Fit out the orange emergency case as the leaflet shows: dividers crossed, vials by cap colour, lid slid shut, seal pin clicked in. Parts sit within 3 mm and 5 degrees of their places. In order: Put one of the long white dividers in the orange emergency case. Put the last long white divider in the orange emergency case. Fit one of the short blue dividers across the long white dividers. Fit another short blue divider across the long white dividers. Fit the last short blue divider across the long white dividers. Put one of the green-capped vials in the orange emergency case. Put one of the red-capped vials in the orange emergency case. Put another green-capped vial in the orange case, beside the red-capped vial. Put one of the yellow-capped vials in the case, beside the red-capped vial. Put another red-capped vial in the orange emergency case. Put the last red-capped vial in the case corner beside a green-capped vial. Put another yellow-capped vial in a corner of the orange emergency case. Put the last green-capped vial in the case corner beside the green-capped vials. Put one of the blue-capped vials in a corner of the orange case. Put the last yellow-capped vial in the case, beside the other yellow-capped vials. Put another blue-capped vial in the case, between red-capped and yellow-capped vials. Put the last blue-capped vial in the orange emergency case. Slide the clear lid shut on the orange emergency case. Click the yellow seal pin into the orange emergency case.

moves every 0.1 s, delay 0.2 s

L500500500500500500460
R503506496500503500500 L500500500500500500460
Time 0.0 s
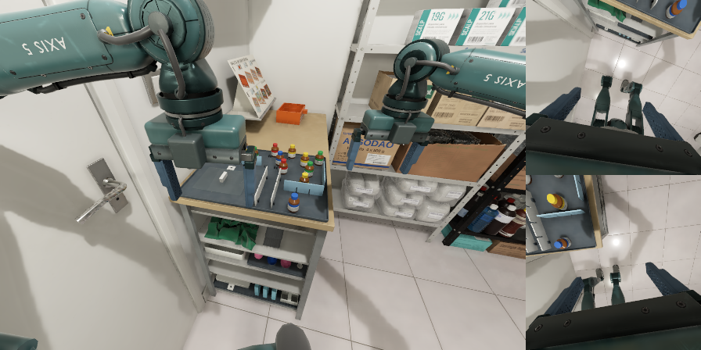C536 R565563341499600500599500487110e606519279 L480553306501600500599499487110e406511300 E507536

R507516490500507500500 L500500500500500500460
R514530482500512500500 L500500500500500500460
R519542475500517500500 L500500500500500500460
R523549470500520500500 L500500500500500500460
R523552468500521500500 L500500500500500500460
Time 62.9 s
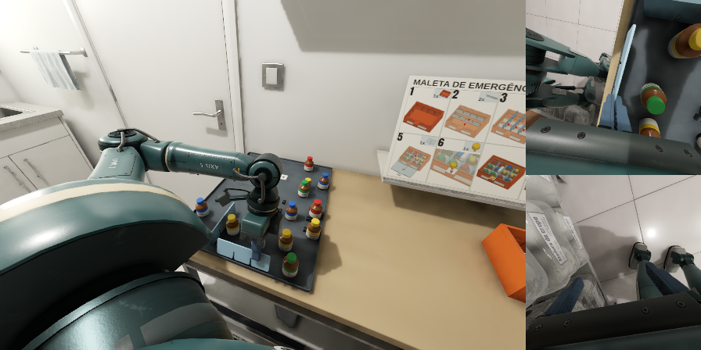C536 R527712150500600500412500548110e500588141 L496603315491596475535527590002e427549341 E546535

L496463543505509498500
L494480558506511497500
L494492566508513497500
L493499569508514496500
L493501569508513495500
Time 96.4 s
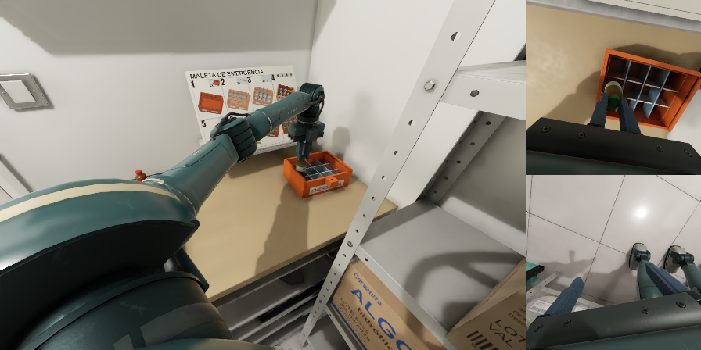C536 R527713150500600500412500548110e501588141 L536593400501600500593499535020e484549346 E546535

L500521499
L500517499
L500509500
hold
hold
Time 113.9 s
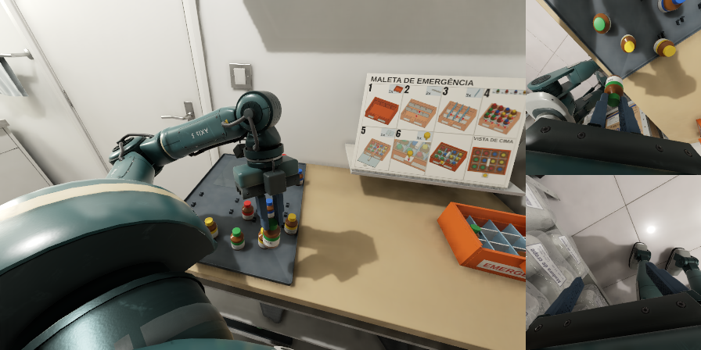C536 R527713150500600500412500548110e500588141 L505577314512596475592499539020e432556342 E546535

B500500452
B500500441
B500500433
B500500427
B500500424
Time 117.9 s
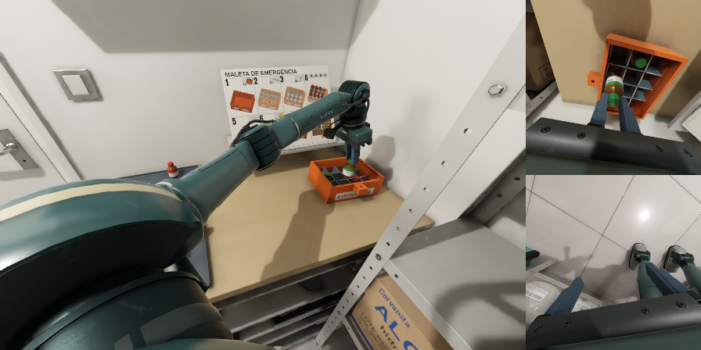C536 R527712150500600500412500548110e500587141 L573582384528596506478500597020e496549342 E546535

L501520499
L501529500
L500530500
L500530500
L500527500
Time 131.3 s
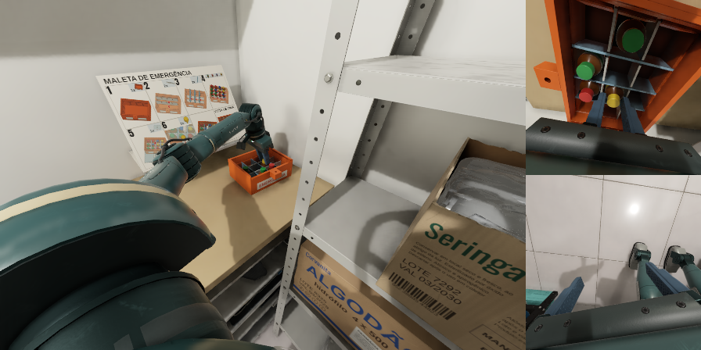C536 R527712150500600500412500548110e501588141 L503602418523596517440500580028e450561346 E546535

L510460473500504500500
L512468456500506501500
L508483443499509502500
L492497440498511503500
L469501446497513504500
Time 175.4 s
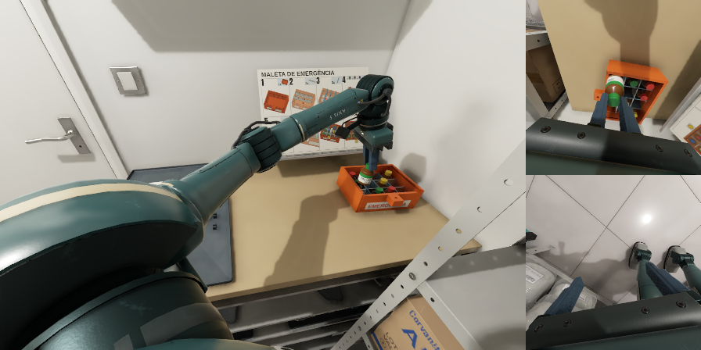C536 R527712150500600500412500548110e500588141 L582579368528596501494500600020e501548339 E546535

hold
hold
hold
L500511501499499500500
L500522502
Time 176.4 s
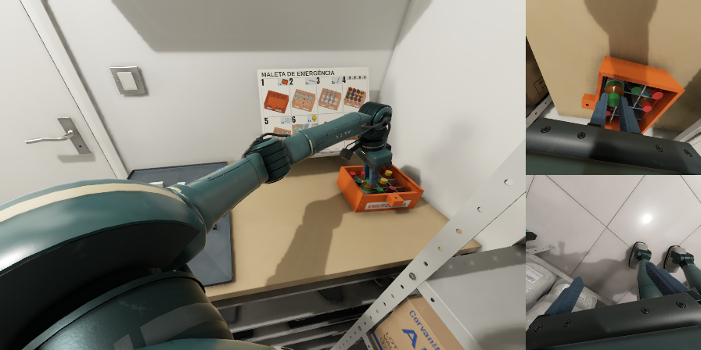C536 R527712150500600500412500548110e500588141 L585597370529596503491500600020e502556338 E546535

L499518500
L500510500
hold
hold
L500502500500500500510
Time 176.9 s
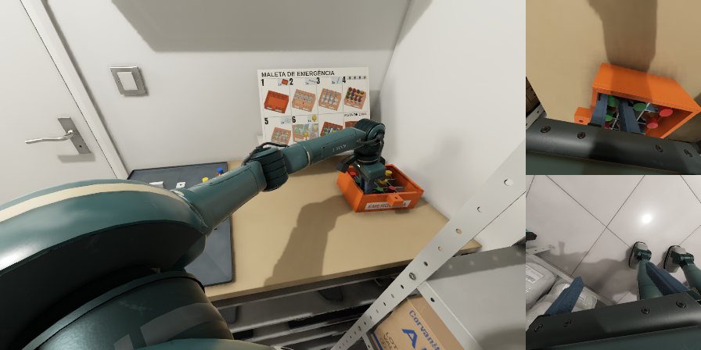C536 R527712150500600500412500548110e501588141 L585604371529596503491500600020e502559337 E546535

L500501500500500500508
hold
hold
L500497500
L500487500
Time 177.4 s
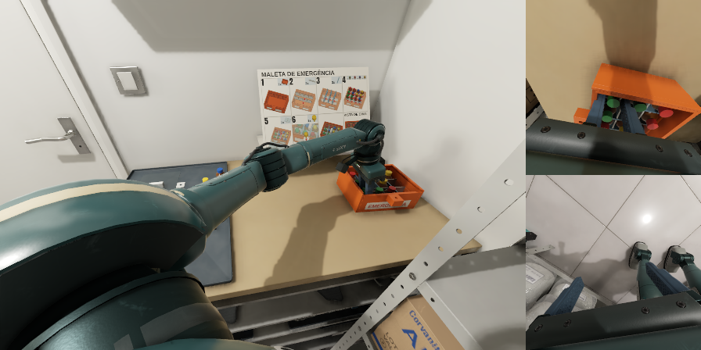C536 R527712150500600500412500548110e500588141 L585604370529596503491500600028e502560337 E546535

L496474499500501500500
L483463497500503501500
L466462495500505502500
L450474493500507503500
L440489491499509504500e448509516
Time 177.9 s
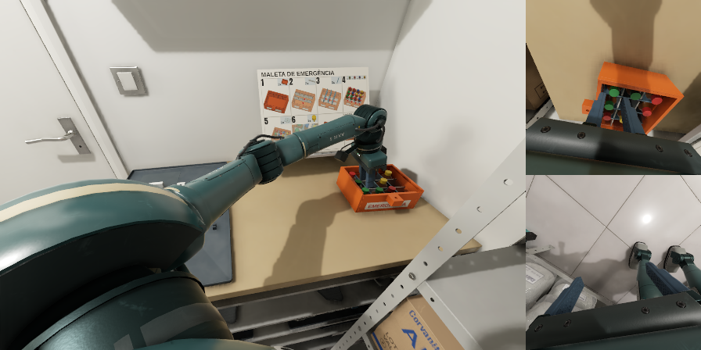C536 R527712150500600500412500548110e500588141 L578590369528596502495499600028e495555342 E546535

L435499490499510505500e445512512
L434501490499510505500
L434502489500510505500
L434501490500510505500
L434501490500510505500
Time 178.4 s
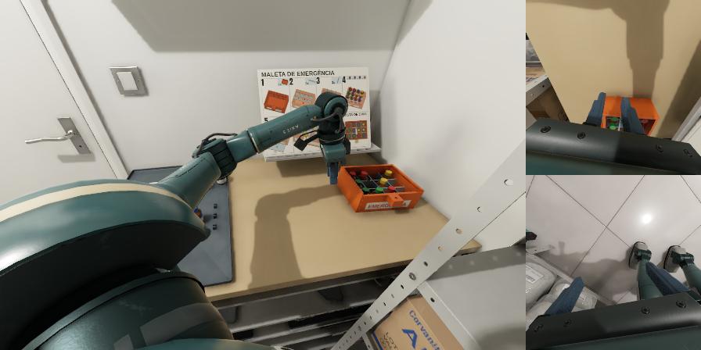C536 R527712150500600500412500548110e500588141 L546587365521598499512499599028e466559348 E546535

L434501490500510505500
L433501490500510505500
L433501490500510505500
L434501490500510504500
L434501490500510504500
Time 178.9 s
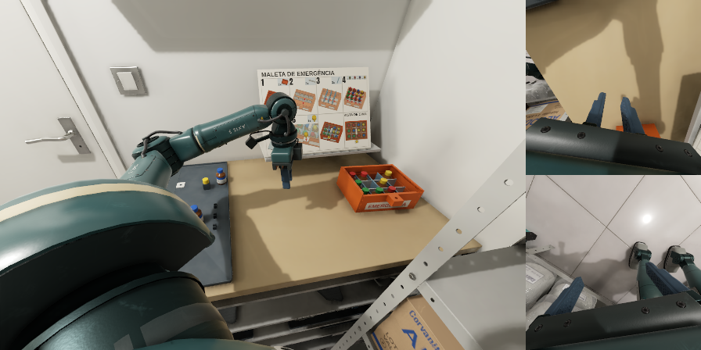C536 R527712150500600500412500548110e500588141 L508587359513599498531498595028e434555343 E546535

L434500490500510504500
L434500490501510504500
L435500491501510504500
L435500491501510504500
L437500491501509504500e470463449
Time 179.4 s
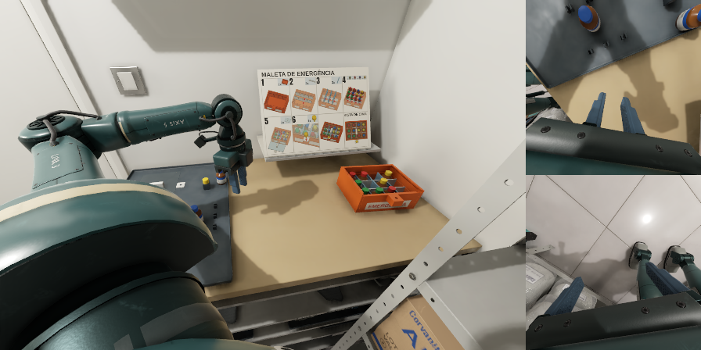C536 R527712150500600500412500548110e501588141 L477588355507600499546498589028e406535324 E546535

L441501491501508503500e477472451
L455504493501507502500
L470507495501505502500
L485506498
hold
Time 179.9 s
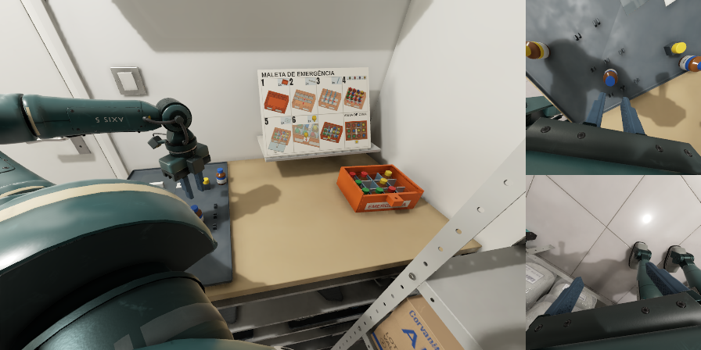C536 R527712150500600500412500548110e501588141 L451589352502600501558498582028e395521302 E546535

hold
hold
hold
L499510501500500500508
L499520501
L500525501
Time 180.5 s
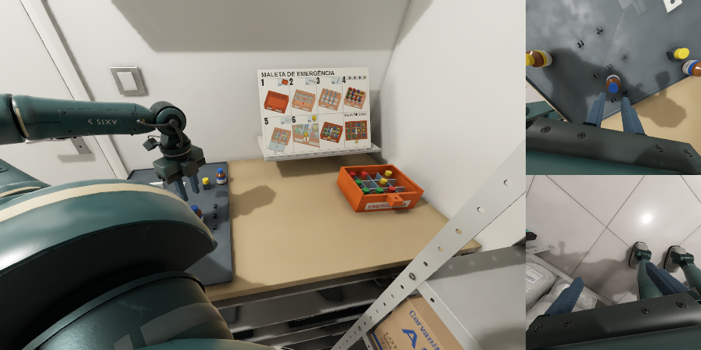C536 R527712150500600500412500548110e500588141 L449591352501600501558499581034e395521302 E546535

L501525500
L500523500
L499519500
L500510500
hold
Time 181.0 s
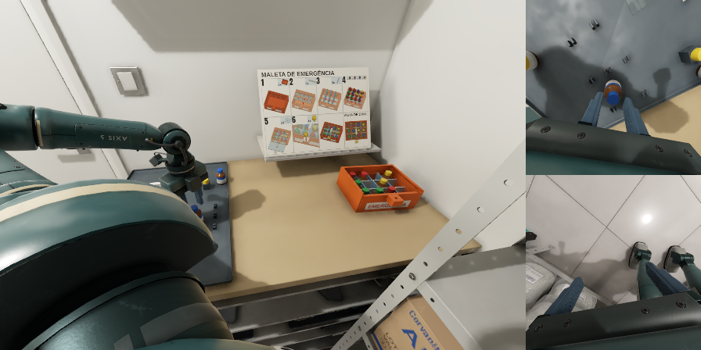C536 R527712150500600500412500548110e501588141 L449604352501600501558499581036e396522305 E546535

L500500500
hold
L500500500500500500464
hold
hold
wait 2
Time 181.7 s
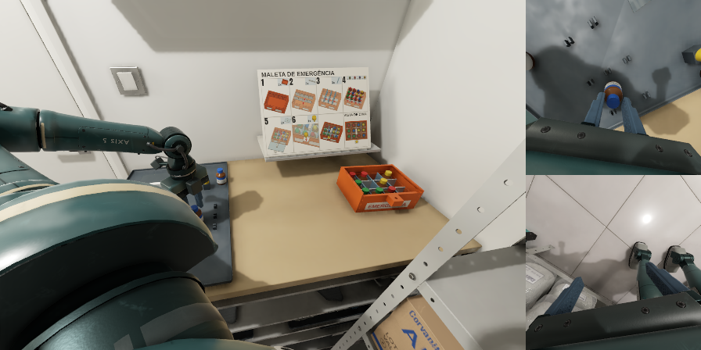C536 R527712150500600500412500548110e501588141 L449604352501600501558499581022e396522305 E546535

hold
L500498500
L500488500
L500474501
L500458502e496498490
L501449505e497500493
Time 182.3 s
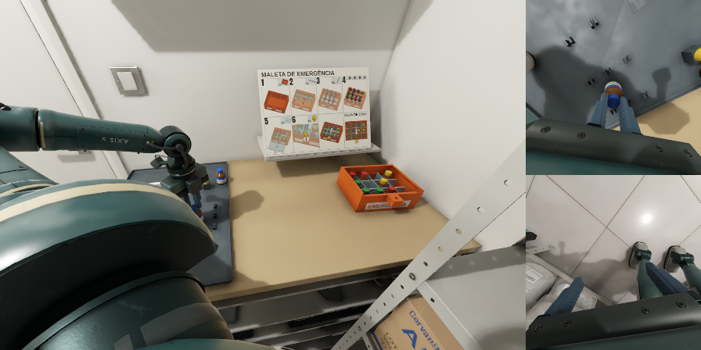C536 R527712150500600500412500548110e501588141 L449599352501600501558498581020e396521304 E546535

L504451519e503505509
L508461535499501501500
L512478550
L513492558500501500500
L514500561
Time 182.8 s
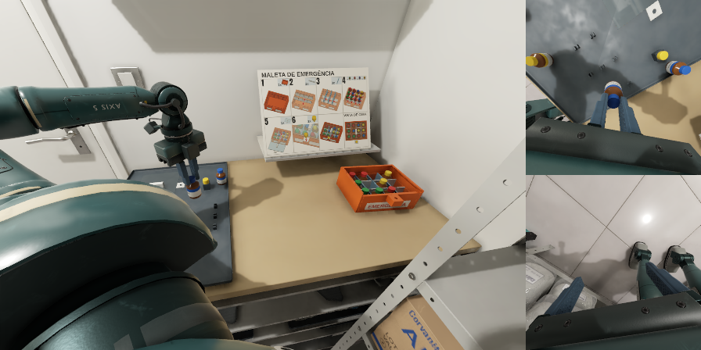C536 R527712150500600500412500548110e501588141 L452578365501600500559499581020e399525312 E546535

L514501562
L514502562
L514502561e556546545
L514502559501501501500e563531539
L514501556e565512532
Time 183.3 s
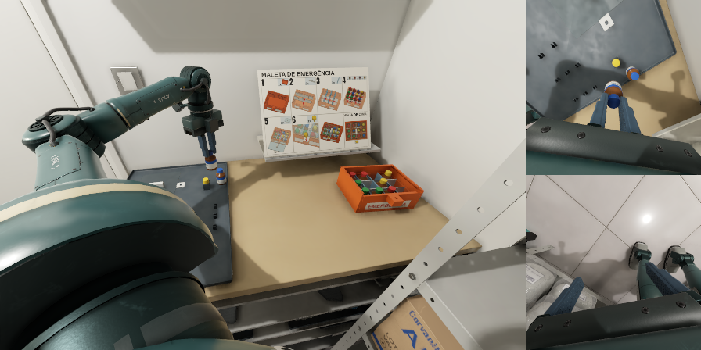C536 R527712150500600500412500548110e501588141 L459577393502600499559499581020e420547336 E546535

L512501544e555498523
L508500532e541490514
L503500517
L501500507
hold
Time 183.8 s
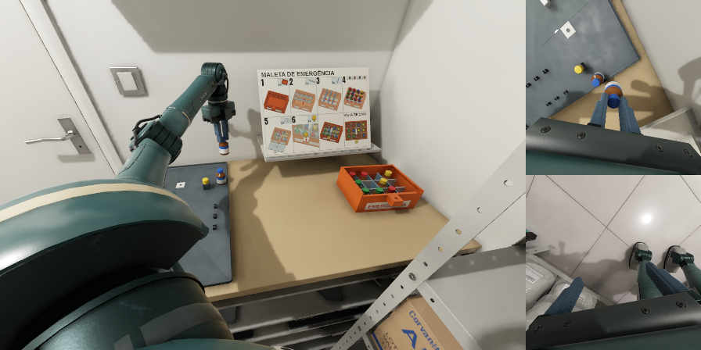C536 R527713150500600500412500548110e501588141 L464578415502600499560499580020e445547347 E546535

hold
hold
B495496496
B487489489
B477480482
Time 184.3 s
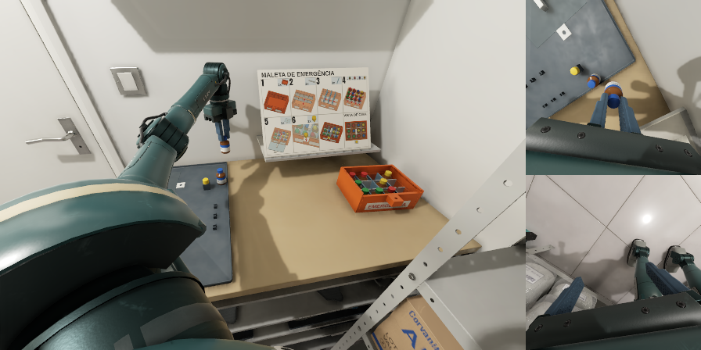C536 R527712150500600500412500548110e501588141 L464578416501600500560499580020e445547347 E546535

B469474477
B463470473
B461469471
B462469471
B466472473
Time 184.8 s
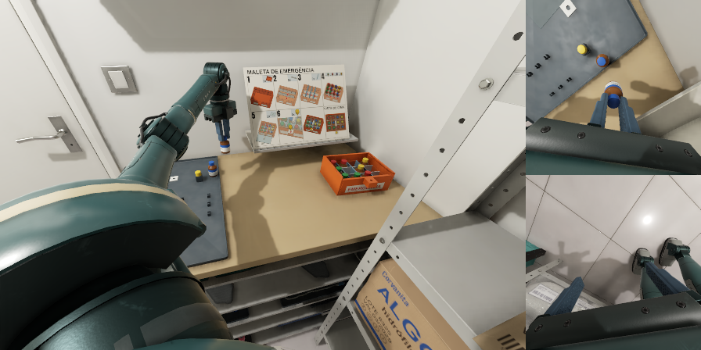C536 R527713150500600500412500548110e501588141 L464578416501600500560499580020e445547347 E546535

B472477478
B480483484
B490491492
B498499494
B503505488
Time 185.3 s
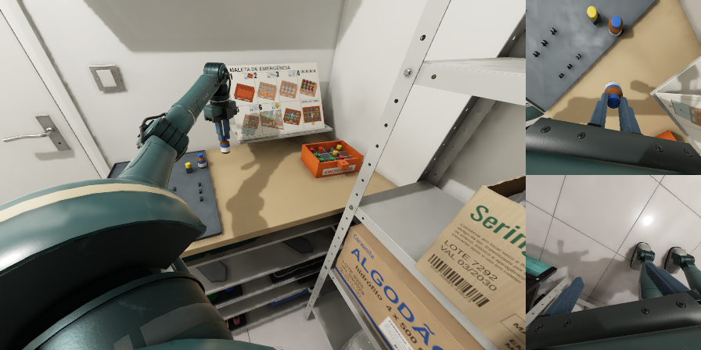C536 R527713151500600500412500548110e501588142 L464578416501600501560499580020e445548348 E546535

B505510475
B507514462
B509517450
B511520440
B513523432
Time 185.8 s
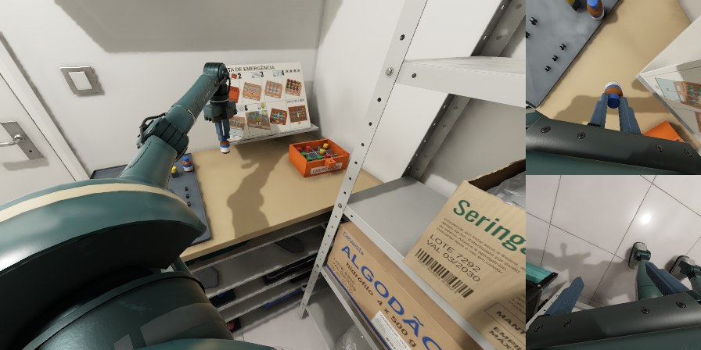C536 R527713150500600500412500548110e503588140 L464578416501600500560499580020e443547345 E546535

B514525426
B515527422
B516527421
B516527422
B515526424
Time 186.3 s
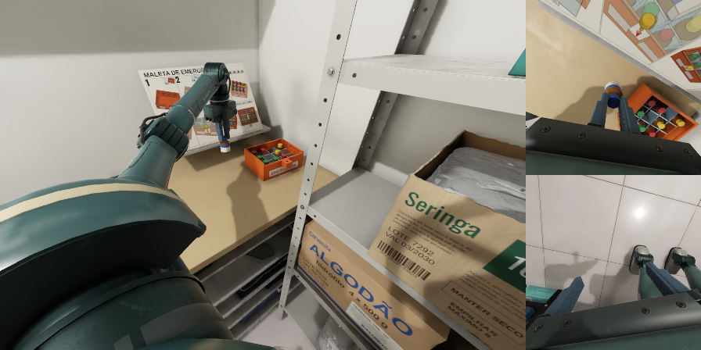C536 R527713150500600500412500548110e504588140 L464578416501600500560499580020e442547344 E546535

B514524429
B512521436
B510518446
B508515456
B506512468
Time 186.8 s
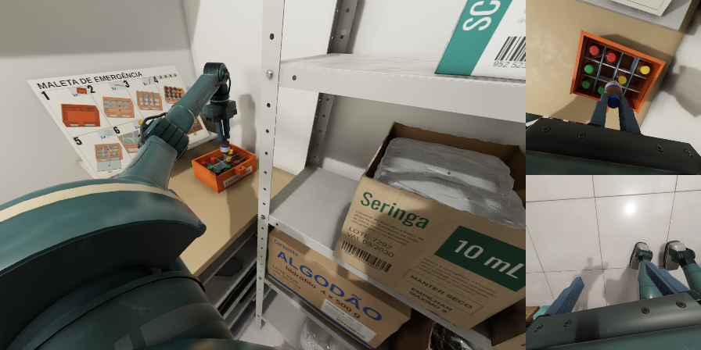C536 R527713150500600500412500548110e501588141 L464578416501600500560499580020e445547347 E546535

B503507480
hold
hold
hold
hold
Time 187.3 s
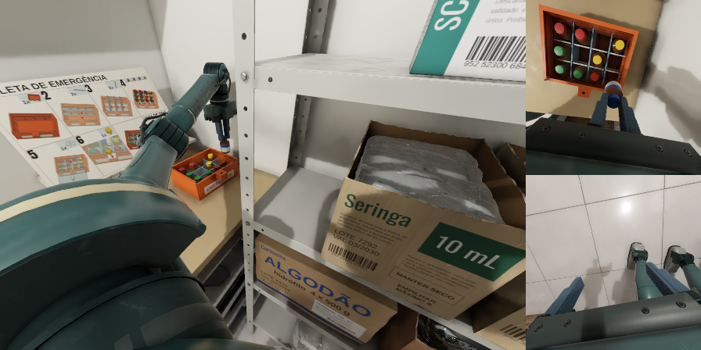C536 R527713150500600500412500548110e501588141 L464578416501600500560499580020e445547347 E546535

hold
hold
L498509499
L497519498
L497527499
L499530499
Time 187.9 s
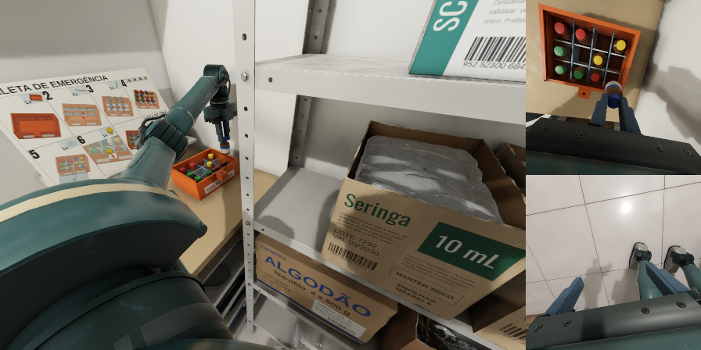C536 R527713150500600500412500548110e501588141 L464582416501600500560499580020e443549347 E546535

L500532500
L499532500
L500529500
L500526500
L500521500
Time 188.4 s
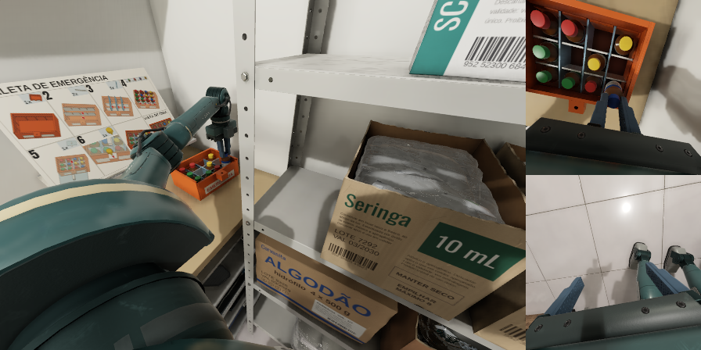C536 R527713150500600500412500548110e501588141 L463598416501600500560499580020e440556345 E546535

L500516500
L500509500
hold
hold
L500501500499500500510
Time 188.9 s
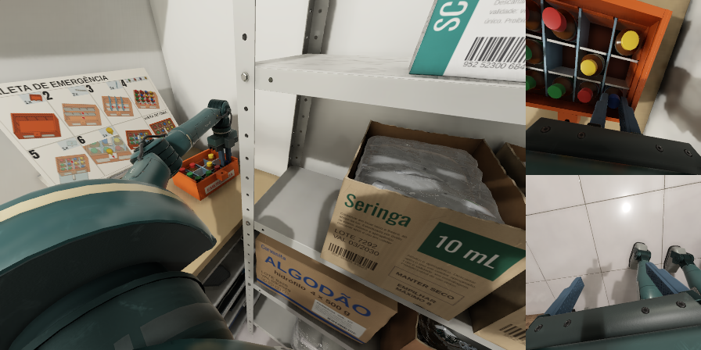C536 R527713150500600500412500548110e501588141 L463605416501600501560499580020e440558345 E546535

L500501500499500500508
hold
L500500500
L500493500
L500480499
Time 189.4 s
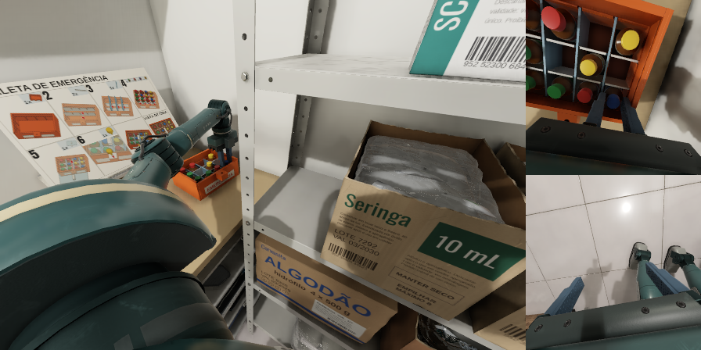C536 R527713150500600500412500548110e501588141 L463605416501600500560499580028e440558345 E546535

L498467490500500499500
L495459475499500498500
L491466459498500497500
L488482445497500496500
L487494437496500495500
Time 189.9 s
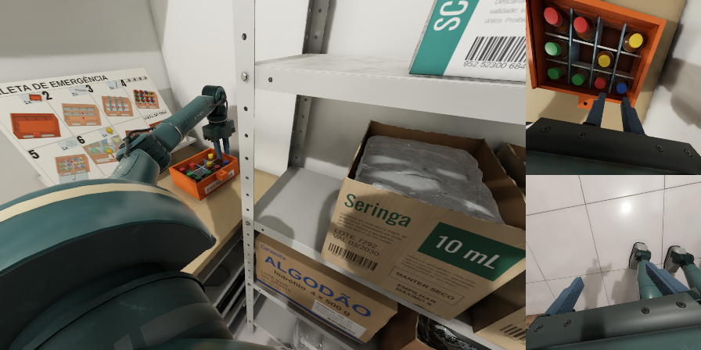C536 R527713150500600500412500548110e501588141 L461590407504600499560498580028e429553341 E546535

L488498433495500494500
L489499432494500494500
L488500431494499494500e472441451
L487500433495499494500e477456449
L487499433495499494500e480467448
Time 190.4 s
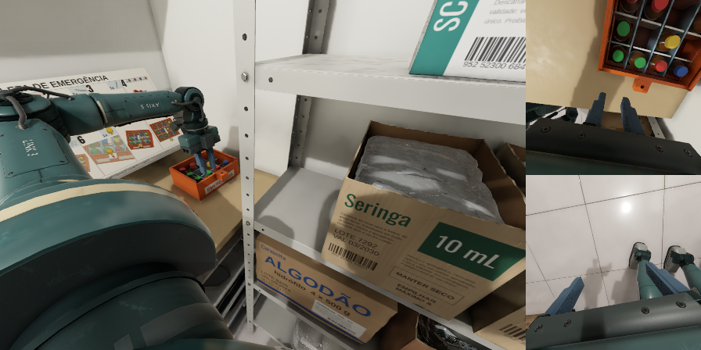C536 R527713150500600500412500548110e501588141 L455588373512599493560499580028e403523318 E546535

L488499434495500494500
L488499436495500494500
L490500445496500495500
L493500458497500496500
L496500474
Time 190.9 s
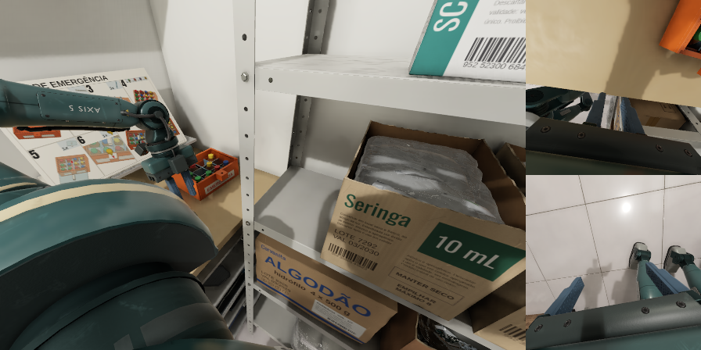C536 R527713150500600500412500548110e501588141 L448588341521597487559498580028e395510291 E546535

hold
L499500498499500500500
hold
hold
B500500502
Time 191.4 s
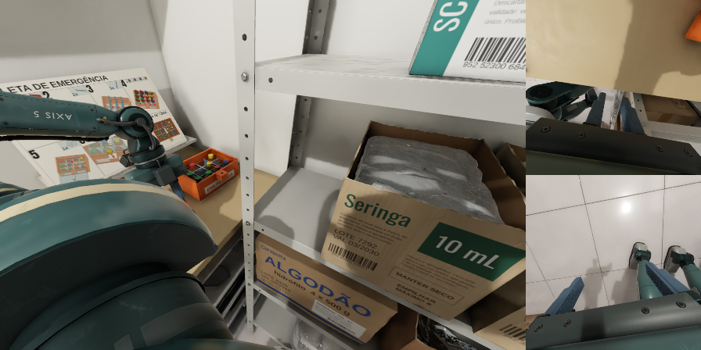C536 R527713150500600500412500548110e501588141 L447588334523596485560499580028e394509285 E546535

B500500508
L500500500 B500500517
B500500527
B500500536
B500500544
B500500551
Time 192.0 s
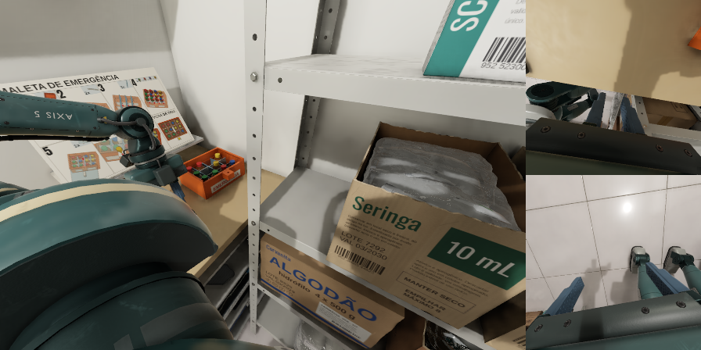C536 R527713150500600500412500548110e502588141 L447588334523596485560499580028e393509283 E546535

B500500558
B500500565
B500500571
B500500576
B500500579
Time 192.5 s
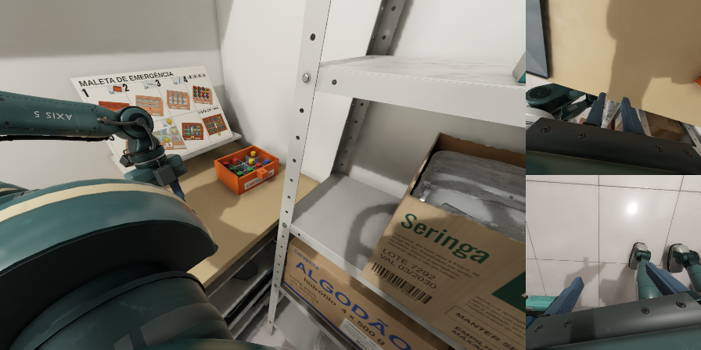C536 R527713150500600500412500548110e503588142 L447588334523596485560499580028e393509282 E546535

B500500582
B500500584
B500500585
B500500585
B500500584
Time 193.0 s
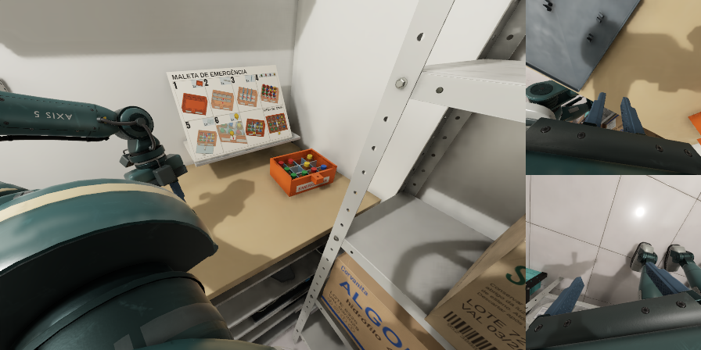C536 R527713150500600500412500548110e501588141 L447588334523596485559499580028e394509285 E546535

B500500581
B500500578
B500500574
B500500569
B499500562
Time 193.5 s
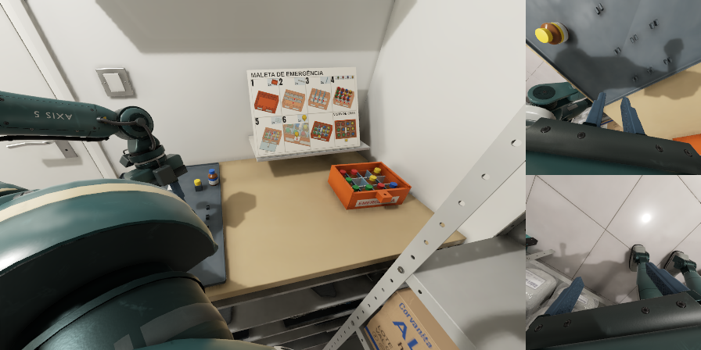C536 R527713150500600500412500548110e503588142 L447588334523596485559498580028e393509282 E546535

B499500555
B500500548
B501500540
B500500532
B500500523
